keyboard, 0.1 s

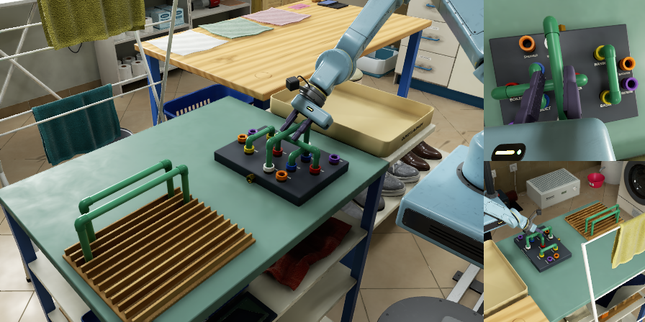R 110 492 902, -62 69 -38, -70 -25 67, 26. Camera 612, 0 54 84, 100 0 0

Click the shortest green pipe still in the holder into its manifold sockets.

> a1 f1
